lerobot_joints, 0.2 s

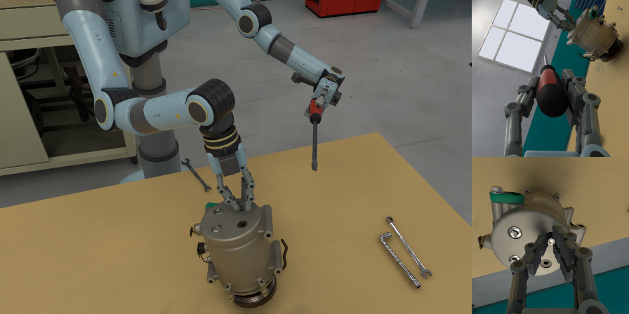R joints 46 28 75 24 -104 43, 612 -457 233, 29 -2 -96, 74 64 21, 7. L joints 55 -9 21 97 -78 -4, 639 -83 253, 11 -98 14, -22 -17 -96, 30. Torso joints 461. Camera 851 -938 824, -35 67 -65, 88 47 1
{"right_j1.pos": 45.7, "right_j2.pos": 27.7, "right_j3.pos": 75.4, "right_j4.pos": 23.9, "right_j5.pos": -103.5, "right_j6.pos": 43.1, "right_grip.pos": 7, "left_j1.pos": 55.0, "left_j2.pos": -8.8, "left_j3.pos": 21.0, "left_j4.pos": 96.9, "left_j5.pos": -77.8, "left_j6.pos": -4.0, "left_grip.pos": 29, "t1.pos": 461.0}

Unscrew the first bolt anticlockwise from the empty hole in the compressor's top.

{"right_j1.pos": 45.8, "right_j2.pos": 27.7, "right_j3.pos": 75.4, "right_j4.pos": 23.9, "right_j5.pos": -103.4, "right_j6.pos": 11.1, "right_grip.pos": 6, "left_j1.pos": 55.0, "left_j2.pos": -8.8, "left_j3.pos": 21.0, "left_j4.pos": 97.0, "left_j5.pos": -77.9, "left_j6.pos": -4.1, "left_grip.pos": 1, "t1.pos": 461.0}
